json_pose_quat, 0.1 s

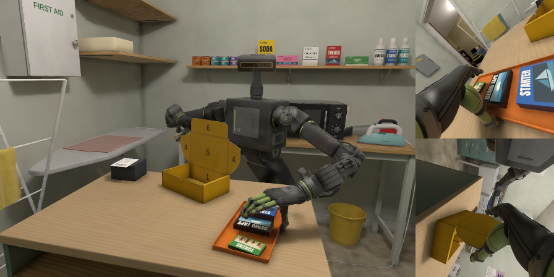R 381 -83 163, 64 60 -48, -69 72 -2, 96, tips 15 -17 120, 21 107 124, 4 112 123, -12 112 119, -28 109 99. L 556 441 38, 37 -25 -90, -73 52 -44, 96, tips 15 21 118, 21 -113 121, 4 -115 120, -13 -115 117, -28 -112 96. Base. Camera 1188 862 445, -68 -70 -21, -72 69 1
{"right": {"position": [0.381, -0.083, 0.163], "rotation": [0.476, -0.325, 0.797, 0.182], "gripper": 0.096, "thumb": [0.015, -0.017, 0.120], "index": [0.021, 0.107, 0.124], "middle": [0.004, 0.112, 0.123], "ring": [-0.012, 0.112, 0.119], "little": [-0.028, 0.109, 0.099]}, "left": {"position": [0.556, 0.441, 0.038], "rotation": [0.109, -0.446, 0.866, -0.199], "gripper": 0.096, "thumb": [0.015, 0.021, 0.118], "index": [0.021, -0.113, 0.121], "middle": [0.004, -0.115, 0.120], "ring": [-0.013, -0.115, 0.117], "little": [-0.028, -0.112, 0.096]}, "base": [0.000, 0.000, 0.000]}

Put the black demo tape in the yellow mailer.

{"right": {"index": [0.021, 0.112, 0.121]}, "left": {"position": [0.556, 0.440, 0.039], "rotation": [0.109, -0.447, 0.865, -0.201], "thumb": [0.017, 0.021, 0.118], "index": [0.021, -0.115, 0.119], "ring": [-0.012, -0.115, 0.117], "little": [-0.028, -0.112, 0.097]}, "base": [0.000, 0.000, -0.001]}
